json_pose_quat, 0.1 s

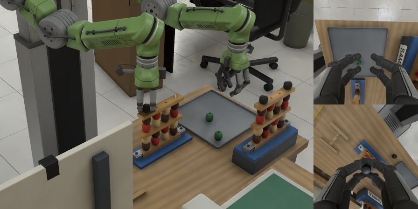R 472 -57 189, 0 0 -100, -73 68 0, 0, tips 19 -4 146, 18 6 146, -18 5 147, -18 -4 146. L 509 292 131, 0 0 -100, 100 1 0, 22, tips 19 19 147, 18 -19 146, -18 -19 147, -18 19 146. Base. Camera 1361 -853 1019, -60 57 -57, 67 74 3
{"right": {"position": [0.472, -0.057, 0.189], "rotation": [0.001, -0.401, 0.916, 0.001], "gripper": 0.000, "thumb": [0.019, -0.004, 0.146], "index": [0.018, 0.006, 0.146], "middle": [-0.018, 0.005, 0.147], "ring": [-0.018, -0.004, 0.146]}, "left": {"position": [0.509, 0.292, 0.131], "rotation": [0.000, -0.705, -0.709, 0.000], "gripper": 0.022, "thumb": [0.019, 0.019, 0.147], "index": [0.018, -0.019, 0.146], "middle": [-0.018, -0.019, 0.147], "ring": [-0.018, 0.019, 0.146]}, "base": [0.000, 0.000, 0.000]}

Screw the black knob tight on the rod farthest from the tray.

{"right": {"position": [0.472, -0.058, 0.189], "rotation": [0.000, -0.150, 0.989, 0.000], "thumb": [0.019, 0.020, 0.131], "index": [0.018, -0.027, 0.124], "middle": [-0.018, -0.030, 0.123], "ring": [-0.018, 0.028, 0.124]}, "left": {"gripper": 0.021, "thumb": [0.019, 0.018, 0.147], "index": [0.018, -0.018, 0.146], "middle": [-0.018, -0.019, 0.146], "ring": [-0.018, 0.018, 0.146]}}
